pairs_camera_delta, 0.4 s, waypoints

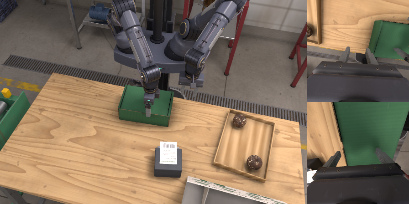R -15 15 1472, -2 63 78, 16 -77 62, 110. L 172 -43 1428, -2 64 77, -99 -13 8, 49. Base. Camera 1246, 2 -64 -77

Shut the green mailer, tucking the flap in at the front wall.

R: position x=-2 y=-23 z=-28 rotation rx=-1.1 ry=-0.8 rz=-0.4 grip=-23 | L: position x=+0 y=+0 z=+1 rotation rx=+0.1 ry=-0.1 rz=-0.2 | base forward=+0 left=+0 turn_left=+0.0
